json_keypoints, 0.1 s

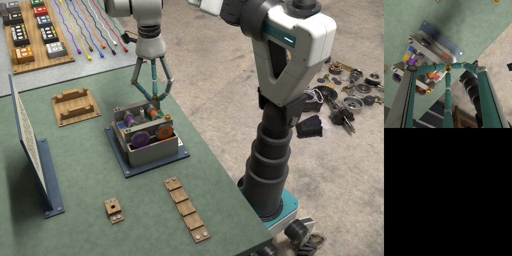R 363 -188 131, 0 0 -100, -100 3 0, 21, tips 0 -17 199, 15 8 200, -14 8 200. Camera 760 571 777, -42 -60 -68, -82 57 0
{"arm": {"points": [363.3, -188.7, 251.5, 383.4, -188.9, 131.5, 342.9, -187.8, 131.5], "thumb": [0.0, -16.6, 198.9], "index": [14.7, 8.2, 199.6], "middle": [-14.4, 8.4, 199.5]}}

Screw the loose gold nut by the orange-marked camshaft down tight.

{"arm": {"points": [363.4, -189.1, 251.9, 380.1, -177.2, 131.9, 345.9, -200.4, 131.9], "thumb": [0.0, -17.2, 199.9], "index": [14.9, 8.2, 199.6], "middle": [-14.1, 8.5, 199.5]}}
